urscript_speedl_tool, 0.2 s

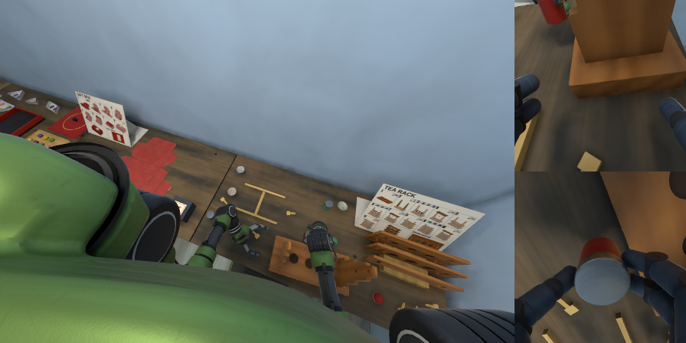R 262 900 165, -3 100 5, -57 3 -82, 37, tips 0 -27 145, 12 27 146, -12 27 146. L 23 916 142, 85 50 -17, -33 26 -91, 106, tips 0 62 145, 12 -61 147, -12 -61 146. Base. Camera 1770, 0 86 51, 100 0 0

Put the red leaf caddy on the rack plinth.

speedl(in_tool([-0.017, 0.209, -0.026, -0.03, 0.00, -0.83]), a=5) # right
rq_move(211) # right
set_thumb([0.000, 0.000, 0.000]) # right
set_index([0.000, 0.000, 0.000]) # right
set_middle([0.000, 0.000, 0.000]) # right
speedl(in_tool([0.000, 0.000, 0.000, 0.00, 0.00, 0.00]), a=5) # left
rq_move(41) # left
set_thumb([0.000, 0.000, 0.000]) # left
set_index([0.000, 0.000, 0.000]) # left
set_middle([0.000, 0.000, 0.000]) # left
set_base([0.000, 0.000, 0.00])
